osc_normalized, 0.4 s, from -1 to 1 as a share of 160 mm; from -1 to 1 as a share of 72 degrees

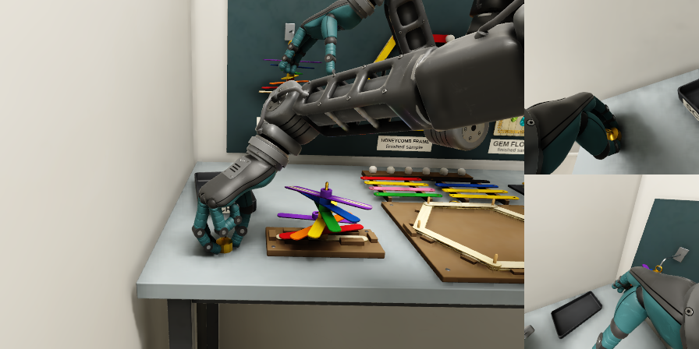R 466 -158 268, 29 26 -92, 67 -74 0, 96, tips 15 -12 123, 21 106 124, 4 106 125, -13 107 122. L 607 94 15, -1 0 -100, -91 -42 1, 18, tips 14 -31 124, 24 -63 125, 7 -64 125, -10 -43 56. Camera 571 639 300, -3 -95 -31, -100 2 3

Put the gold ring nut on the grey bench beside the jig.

[0.000, 0.000, 0.000, 0.000, 0.000, 0.000, -1.00, 0.000, 0.000, 0.000, 0.000, 0.000, 0.000, 0.000, 0.000, 0.000, 0.000, 0.000, 0.000, 0.002, -0.001, -0.003, 0.000, 0.000, 0.000, 0.68, -0.004, 0.058, 0.014, 0.008, -0.037, 0.011, -0.001, -0.026, 0.007, 0.000, 0.000, 0.000]
